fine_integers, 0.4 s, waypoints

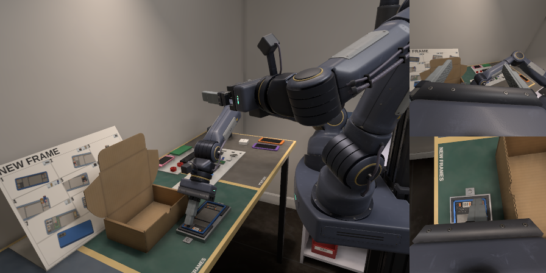R 494 242 38, 15 58 -80, 97 -25 -1, 0. L 349 315 448, 69 -72 -7, -71 -70 10, 110. Camera 243 918 549, 26 -91 -32, -97 -26 -4
49414,24220,3750,-21023,-16265,-6956,0,34856,31504,44811,18277,-6691,16276,11000

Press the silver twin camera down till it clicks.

49303,24077,2295,-21071,-16314,-6866,0,34792,31444,44824,18275,-6698,16285,11000
